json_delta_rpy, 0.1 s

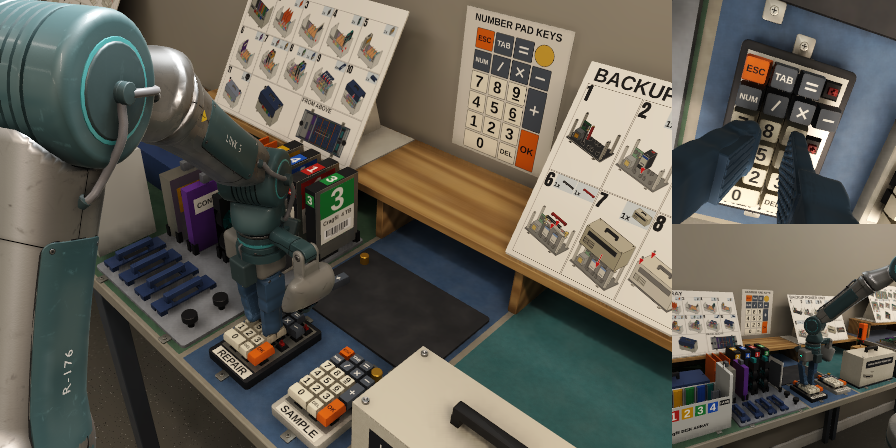R 431 255 50, 1 -2 -100, 9 -100 2, 18. Base. Camera 73 -344 699, 52 64 -57, 78 -63 0

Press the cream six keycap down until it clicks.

{"arm": {"position": {"x": 3.6, "y": 0.8, "z": 4.9}, "rotation": {"roll": -0.6, "pitch": 0.0, "yaw": -3.4}, "grip": 0.24}}
